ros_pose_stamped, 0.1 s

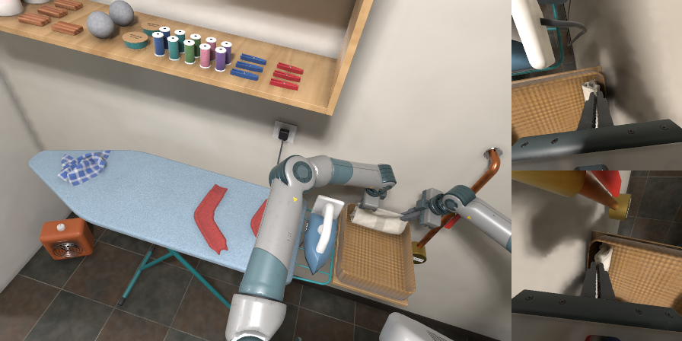R 753 -217 930, 34 19 -92, -94 4 -34, 5. L 756 -54 931, 34 -10 -93, 94 1 34, 5. Base. Camera -89 266 1844, 69 10 -72, 25 -96 11
right_pose: {position: {x: 0.7531, y: -0.2174, z: 0.9297}, orientation: {x: -0.691, y: 0.695, z: -0.053, w: 0.191}}
right_gripper: {position: 0.0045}
left_pose: {position: {x: 0.7555, y: -0.0535, z: 0.9314}, orientation: {x: 0.700, y: 0.691, z: 0.090, w: 0.157}}
left_gripper: {position: 0.0053}
base: {forward: 0.0000, left: 0.0000, turn_left: 0.000}

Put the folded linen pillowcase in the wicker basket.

right_pose: {position: {x: 0.7199, y: -0.2172, z: 0.9006}, orientation: {x: -0.690, y: 0.695, z: -0.053, w: 0.192}}
right_gripper: {position: 0.0068}
left_pose: {position: {x: 0.7230, y: -0.0522, z: 0.9014}, orientation: {x: 0.699, y: 0.691, z: 0.090, w: 0.158}}
left_gripper: {position: 0.0066}
